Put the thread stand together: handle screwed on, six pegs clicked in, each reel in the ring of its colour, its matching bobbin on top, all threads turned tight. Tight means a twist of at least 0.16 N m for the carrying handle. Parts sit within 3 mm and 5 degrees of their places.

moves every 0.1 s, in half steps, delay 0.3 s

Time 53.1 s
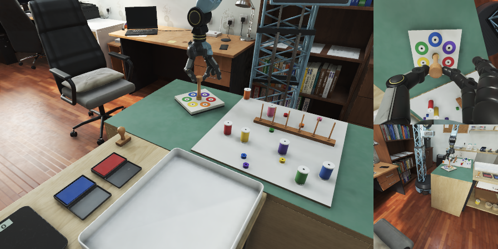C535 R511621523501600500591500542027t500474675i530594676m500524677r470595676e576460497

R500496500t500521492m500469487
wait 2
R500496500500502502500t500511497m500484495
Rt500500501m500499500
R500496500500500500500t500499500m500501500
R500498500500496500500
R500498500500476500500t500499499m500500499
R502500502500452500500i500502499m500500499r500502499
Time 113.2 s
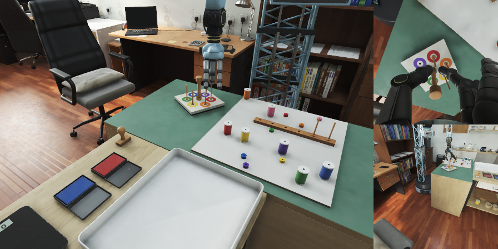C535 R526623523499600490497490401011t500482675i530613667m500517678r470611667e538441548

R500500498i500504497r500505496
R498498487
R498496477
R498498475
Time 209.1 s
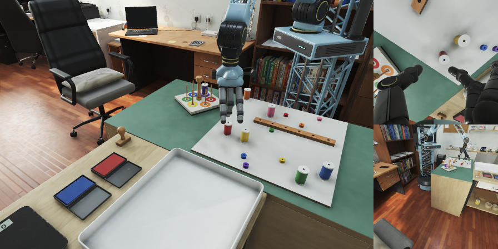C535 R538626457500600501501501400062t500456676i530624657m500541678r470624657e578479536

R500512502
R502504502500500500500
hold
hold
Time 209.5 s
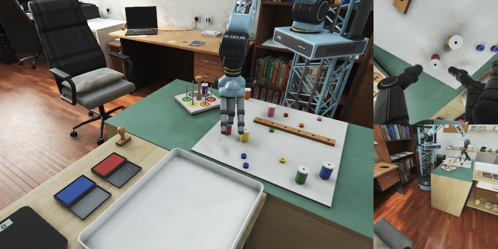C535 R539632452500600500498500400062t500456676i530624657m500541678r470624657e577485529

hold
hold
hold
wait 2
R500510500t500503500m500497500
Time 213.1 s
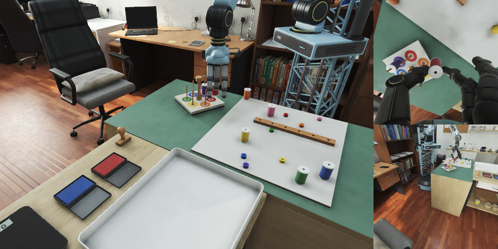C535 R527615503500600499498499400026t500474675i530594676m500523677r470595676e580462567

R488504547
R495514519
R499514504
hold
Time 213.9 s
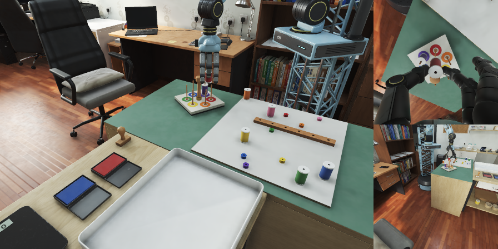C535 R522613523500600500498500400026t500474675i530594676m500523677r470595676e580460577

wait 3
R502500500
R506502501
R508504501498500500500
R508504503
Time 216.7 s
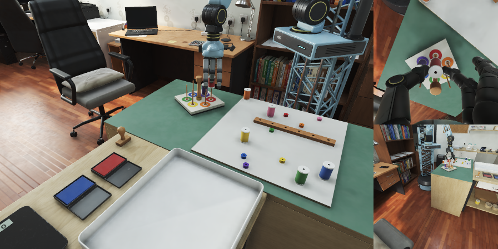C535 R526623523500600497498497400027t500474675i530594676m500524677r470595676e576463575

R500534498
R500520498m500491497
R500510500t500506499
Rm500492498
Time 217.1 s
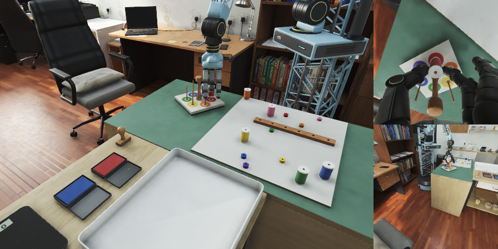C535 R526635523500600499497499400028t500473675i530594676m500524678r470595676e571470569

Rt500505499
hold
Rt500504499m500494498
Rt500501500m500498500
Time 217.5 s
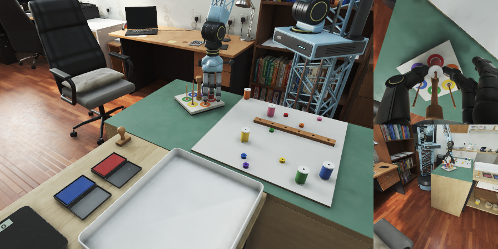C535 R526637523500600499497499400028t500473676i530594676m500524678r470595676e570470569

R500500500t500499500m500501500
hold
Rt500499500m500501500
R500498500t500499500
R500494500t500496500i500504498m500503500r500504498
R500484500t500492500i500512494m500508500r500512494
R504472501t500490500i500516491m500510500r500517491
R524456504502498500500t500489500i500521488m500512500r500516490
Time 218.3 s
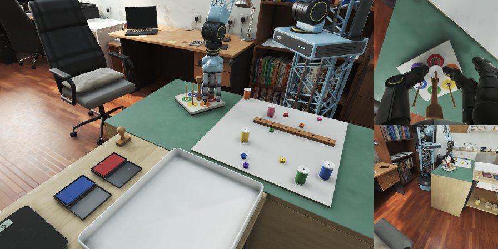C535 R526636523500600499498499400033t500471676i530595676m500526678r470595676e570470569

R549446509502496500500t500490500i500515491m500510500r500515490
R583458513500492500500i500511492r500513491
R609480517500486498500i500507494r500511492
R622496519500482498500i500506495
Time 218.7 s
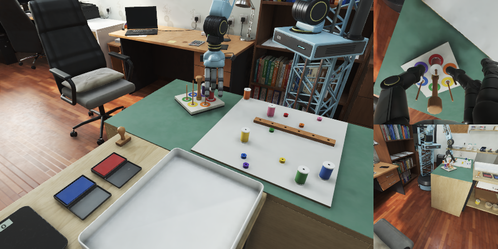C535 R531628524499600500499500400056t500460676i530617664m500539678r470613665e577463571

R623500517500482498500
R617504518500484498500r500501499
R603510516500486498500
R579520512
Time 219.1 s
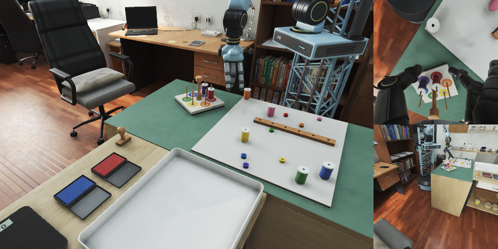C535 R552625527499600499509500400062t500456676i530624658m500542678r470624658e587456572

R557528510502496498500
R530528505
R510522502r500502498
R500512500
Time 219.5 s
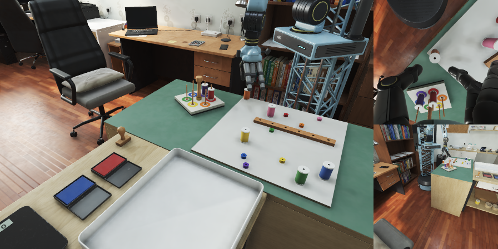C535 R573629530499600500517500402063t500456676i530624657m500542678r470623658e595452566

hold
R500500500
hold
hold
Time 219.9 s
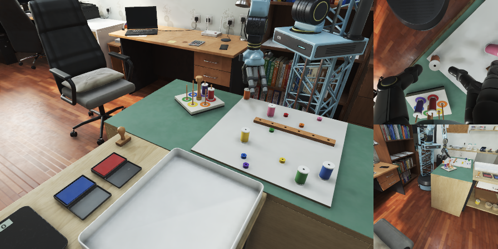C535 R574632530500600500518500402063t500456676i530624657m500542678r470623659e594454563

hold
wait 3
R500512502t500503500m500497500r500502498
R497524504t500507500m500493500
R497536504t500510500m500490500
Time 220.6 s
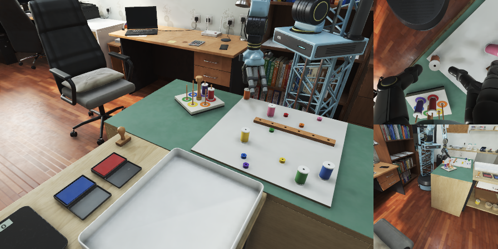C535 R574632530500600500518500402063t500456676i530624657m500542678r470623659e594454563

R498538502t500512500m500488500
R500530502t500512500m500488500
R500518500t500512500m500488500
R500508502t500502499m500497499
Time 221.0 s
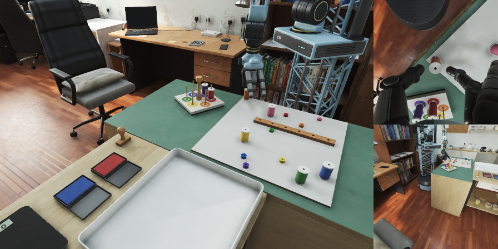C535 R574638531500600500518500402049t500462676i530624657m500535678r470622659e591457559

R500502500t500508498i500498502m500489497r500500499
Rt500513495i500494505m500480492r500497503
Rt500517494i500492507m500475490r500493505
R500500500i500492507r500493505
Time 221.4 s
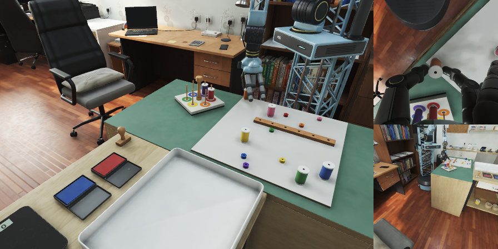C535 R573641531500600500518500402030t500472676i530624658m500525678r470621660e588460555

Rt500516495i500492506m500476491r500492506
Ri500492506r500492505
Ri500493505r500492505
Ri500493504r500494504
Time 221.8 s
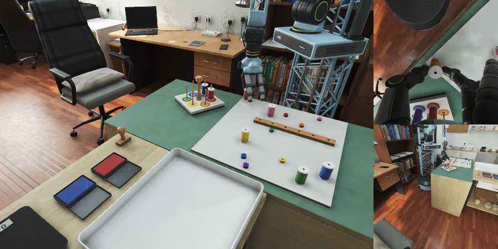C535 R573641531500600500518500402027t500473675i530615665m500523677r470613666e589460555

Ri500497502m500475490r500493504
R500498500i500497502
R500486500i500495503r500497502
R494468499500502500500i500497502r500497501
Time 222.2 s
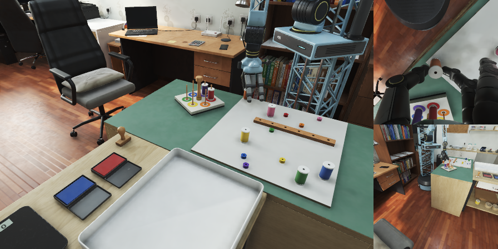C535 R573641531500600500518500402027t500474675i530607671m500523677r470605672e589460555

R473448493500512500500
R446434484500526500500i500499500r500499500
R419432476498546500500i500500499r500497501
R402440471498564500500
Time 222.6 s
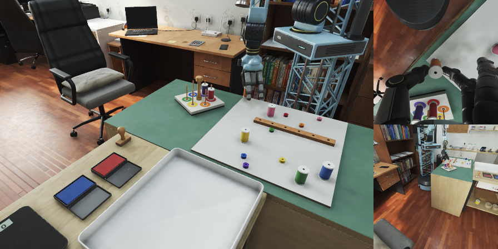C535 R571635530500600500514500401027t500474675i530604673m500523677r470599675e591456561

R396450468500574498500i500497502r500496502
R398456466500578498500i500494503r500497501
R398460468500580500500
R396462468500578502500i500497501
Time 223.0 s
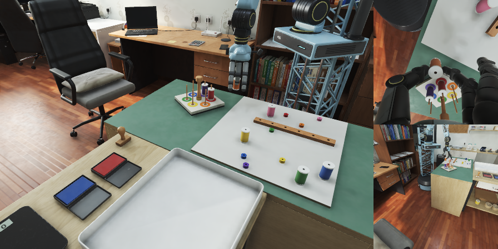C535 R552622525500600500472500404027t500474675i530603672m500523677r470596676e592453568

R398464468500570502500i500497501
R402468471500558502500
R417480475500540502500
R434492480500524500500
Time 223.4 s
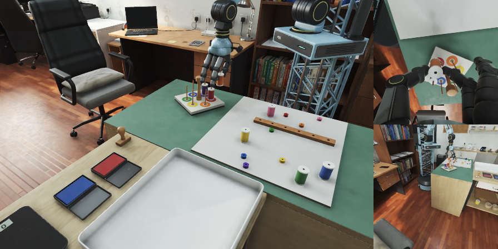C535 R533615518501600500429500430027t500474675i530597675m500523677r470594676e591455564

R461506489500512500500
R485514495
hold
R500504500
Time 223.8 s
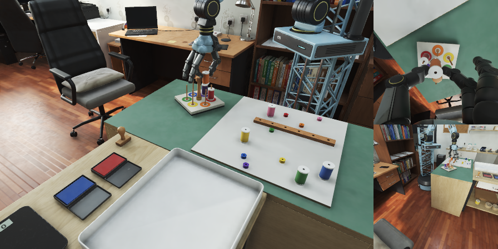C535 R516612513501600500412501452026t500474675i530596676m500523677r470594676e584461559

hold
hold
hold
hold
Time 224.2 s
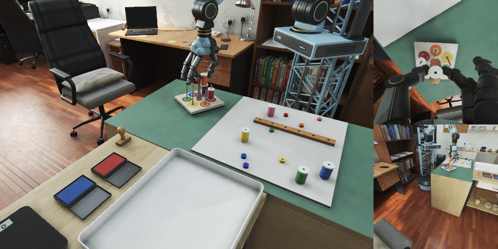C535 R516613513501600500412500452026t500474675i530596676m500523677r470594676e584462559

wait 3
R502500498500500502500
R505502497
R507502495499500504500
R507504495
R507504495497500504500
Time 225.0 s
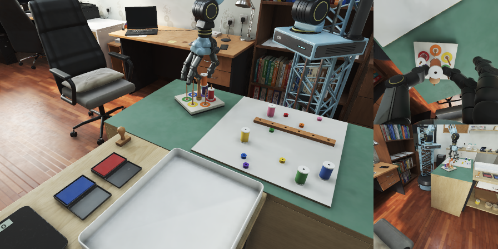C535 R516613513500600500412499452026t500474675i530596676m500523677r470594676e584462558

R507506495497500504500
R507506495
R507506493498500502500
R507506495
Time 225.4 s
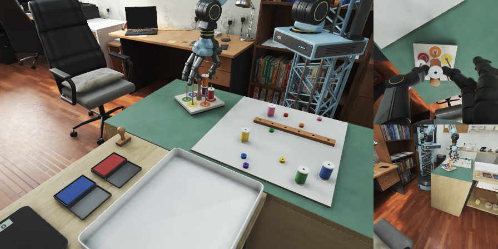C535 R518614512497600498412497452026t500474675i530596676m500523677r470594676e585461558

R505508497500500502500
R502508498
R502508498
R500508500
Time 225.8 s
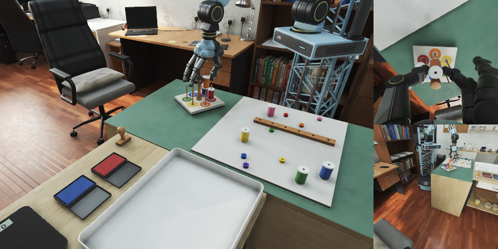C535 R519616510496600497412495452026t500474675i530596676m500523677r470594676e586461557

R500508500
R500508500
R500506500
R500504500
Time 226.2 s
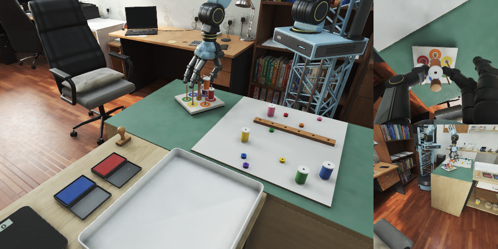C535 R519618510496600498412495452026t500474675i530596676m500523677r470594676e585462556

hold
hold
hold
R498512500t500512496i500499500m500480493
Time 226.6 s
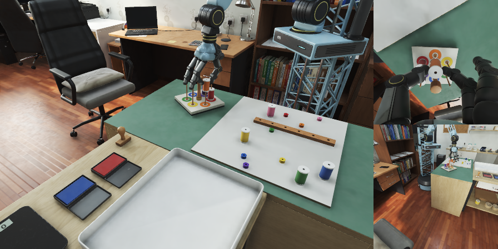C535 R519619510496600498412495452026t500474675i530596676m500523677r470594676e584463556

R498528500500500498500t500510497m500483494
R498550500t500508498m500486496
R496564499502500498500t500507498m500488496
R496562499502500498500m500489497
R498552498500500498500t500506498m500490497
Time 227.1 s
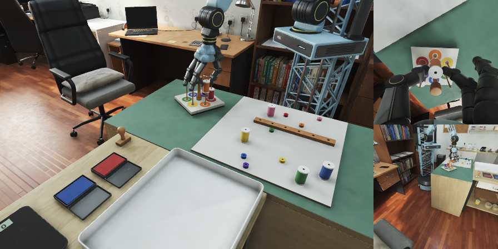C535 R519623510496600498412496452027t500473675i530594676m500524677r470594676e581466554

R498534500500500498500
R498520500t500505499m500491497
R500510500
hold
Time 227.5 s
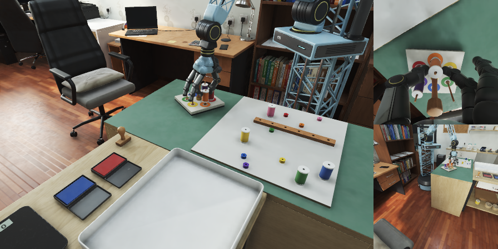C535 R518635510498600499412498452028t500473675i530594676m500524678r470594676e575473550

hold
hold
Rt500504499m500494498
R500500500500502500500t500501500m500498500
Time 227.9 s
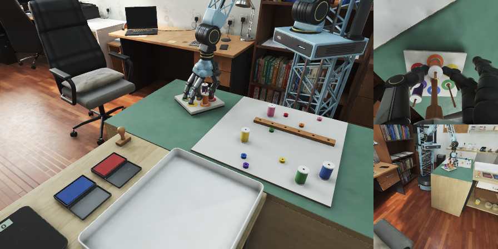C535 R518637510498600499412498452028t500473676i530594676m500524677r470594676e574474550

Rt500499500m500501500
R500500500500500500500
R500498500t500499500m500501500
R500496500t500499500
R500484500t500497500m500503500
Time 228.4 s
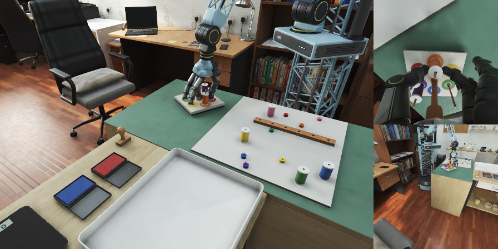C535 R518636510498600499412498453031t500472676i530594676m500525678r470594676e575474550

R503472496t500492500i500510495m500507500r500510495
R514456476500504500500t500490500i500520489m500510500r500517491
R527448450500512500500t500488500i500518490m500512500r500517491
R540458420500526500500t500490500i500516490m500511500r500516490
R552480399502540498500i500512491m500507500r500514490e544498437
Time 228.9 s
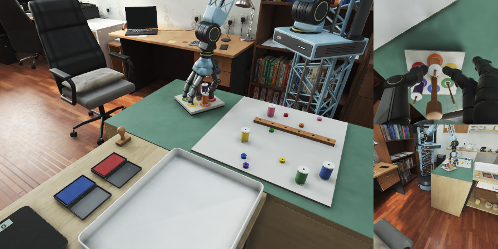C535 R518632509498600499412498453039t500467676i530599674m500530678r470599674e578471550

R556494388502550498500i500510492r500511491e546510423
R557498384500554500500r500507494
R558500386500558500500i500504497
R558502388500560500500r500502498
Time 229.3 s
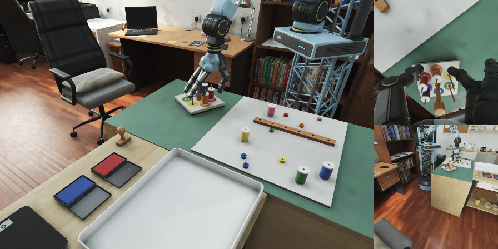C535 R526625494499600499405498469060t500457676i530618663m500541678r470617664e585468542

R558504388500558500500
R558504388498554500500r500501499
R555506394498546500500
R549510403500538500500
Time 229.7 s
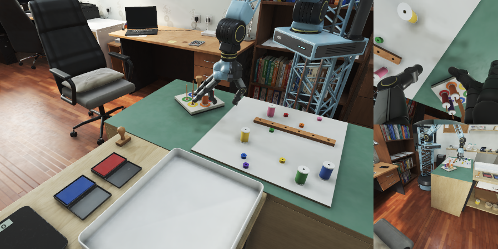C535 R540625467499600501401499517063t500456676i530625657m500541678r470624658e600474521

R540518424500526500500
R528526444498514500500
R515526472
R503522492
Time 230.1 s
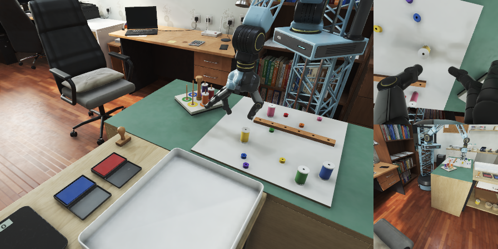C535 R552627445500600501412500548063t500456676i530625657m500541678r470624657e609481508

R500512500
hold
hold
hold
